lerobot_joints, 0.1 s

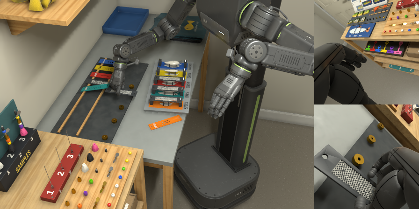R joints 8 27 -13 90 50 -62 -39, 486 -216 871, 0 0 -100, 70 71 0, 21, tips 14 15 91, 14 61 91, 5 38 53, -8 35 47, -18 35 43. L joints 117 104 -102 136 -109 77 -137, 381 390 1206, 0 0 -100, -99 -17 0, 81, tips 13 10 103, 18 -89 104, 3 -90 105, -11 -90 102, -24 -88 86. Torso joints 874. Base. Camera 958 1016 1963, -35 -65 -67, -87 49 -2
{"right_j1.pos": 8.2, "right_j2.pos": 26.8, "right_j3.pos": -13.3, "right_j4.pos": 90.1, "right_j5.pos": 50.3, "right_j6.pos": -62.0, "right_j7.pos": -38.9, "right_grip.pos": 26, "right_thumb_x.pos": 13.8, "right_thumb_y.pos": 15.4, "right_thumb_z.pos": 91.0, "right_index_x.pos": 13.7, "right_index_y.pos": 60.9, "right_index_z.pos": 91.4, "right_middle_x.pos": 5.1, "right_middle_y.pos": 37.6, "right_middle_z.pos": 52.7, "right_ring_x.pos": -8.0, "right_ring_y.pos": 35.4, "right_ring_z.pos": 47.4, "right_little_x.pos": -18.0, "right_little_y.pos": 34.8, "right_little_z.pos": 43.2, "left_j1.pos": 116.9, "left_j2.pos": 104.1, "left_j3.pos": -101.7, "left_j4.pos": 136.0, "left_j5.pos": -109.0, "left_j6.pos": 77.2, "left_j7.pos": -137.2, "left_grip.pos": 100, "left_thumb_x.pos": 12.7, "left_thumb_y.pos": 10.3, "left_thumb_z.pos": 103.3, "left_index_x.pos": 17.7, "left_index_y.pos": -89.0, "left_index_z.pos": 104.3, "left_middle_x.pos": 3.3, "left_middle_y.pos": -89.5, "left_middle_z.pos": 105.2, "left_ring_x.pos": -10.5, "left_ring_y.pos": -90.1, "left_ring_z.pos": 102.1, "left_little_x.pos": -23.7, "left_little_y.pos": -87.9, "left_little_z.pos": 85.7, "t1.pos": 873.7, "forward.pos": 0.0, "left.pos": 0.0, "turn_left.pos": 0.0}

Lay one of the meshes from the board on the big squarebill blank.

{"right_j1.pos": -1.4, "right_j2.pos": 33.1, "right_j3.pos": -8.3, "right_j4.pos": 104.5, "right_j5.pos": 53.2, "right_j6.pos": -64.9, "right_j7.pos": -35.2, "right_grip.pos": 8, "right_thumb_x.pos": 13.5, "right_thumb_y.pos": 19.6, "right_thumb_z.pos": 89.4, "right_index_x.pos": 14.1, "right_index_y.pos": 54.4, "right_index_z.pos": 89.3, "right_middle_x.pos": 5.1, "right_middle_y.pos": 37.7, "right_middle_z.pos": 52.6, "right_ring_x.pos": -8.2, "right_ring_y.pos": 34.7, "right_ring_z.pos": 47.9, "right_little_x.pos": -17.7, "right_little_y.pos": 34.9, "right_little_z.pos": 43.3, "left_j1.pos": 116.9, "left_j2.pos": 104.2, "left_j3.pos": -101.6, "left_j4.pos": 136.2, "left_j5.pos": -109.0, "left_j6.pos": 77.3, "left_j7.pos": -137.2, "left_grip.pos": 100, "left_thumb_x.pos": 12.7, "left_thumb_y.pos": 10.4, "left_thumb_z.pos": 103.3, "left_index_x.pos": 17.7, "left_index_y.pos": -89.0, "left_index_z.pos": 104.3, "left_middle_x.pos": 3.3, "left_middle_y.pos": -89.5, "left_middle_z.pos": 105.2, "left_ring_x.pos": -10.5, "left_ring_y.pos": -90.1, "left_ring_z.pos": 102.1, "left_little_x.pos": -23.7, "left_little_y.pos": -87.9, "left_little_z.pos": 85.7, "t1.pos": 873.7, "forward.pos": 0.1, "left.pos": 0.3, "turn_left.pos": 0.0}
